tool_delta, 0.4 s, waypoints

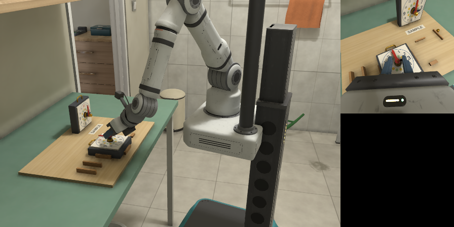R -226 546 1097, -63 66 42, 56 0 83, 27. Camera 626, 0 39 92, 100 1 0

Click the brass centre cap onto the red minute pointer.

R510506498500499500499
